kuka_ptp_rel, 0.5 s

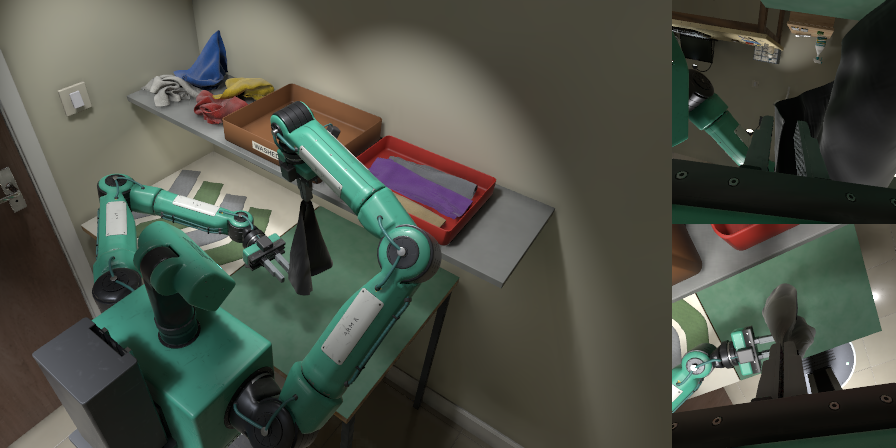R joints 135 13 -88 85 -56 104 -92, 468 21 1222, 17 -3 -99, -21 -98 -1, 2. L joints 93 59 -100 127 -8 33 -91, 413 50 973, -20 -97 -14, 98 -20 0, 22. Torso joints 481. Base. Camera -263 -590 1960, 61 44 -66, 60 -80 3

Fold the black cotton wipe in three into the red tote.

R: GRIP(0.0)
L: PTP_REL {A1 -0.33, A2 -1.50, A3 0.09, A4 0.29, A5 -0.26, A6 -1.34, A7 0.24}
